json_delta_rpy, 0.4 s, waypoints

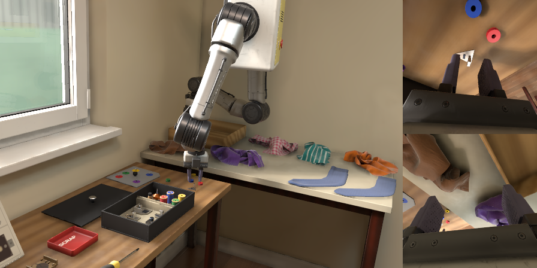R 291 -312 197, 0 0 -100, -62 -78 -1, 94. L 185 67 49, 0 0 -100, -95 -30 0, 32. Base. Camera -171 1535 638, 22 -94 -26, -97 -24 6

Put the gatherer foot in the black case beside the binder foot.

{"right": {"position": {"x": 0.3, "y": -0.1, "z": -0.2}}, "left": {"position": {"x": 0.5, "y": 0.7, "z": -10.8}, "rotation": {"roll": 0.0, "pitch": 0.0, "yaw": 0.2}}, "base": {"forward": 0.1, "left": 0.0, "turn_left": 0.0}}
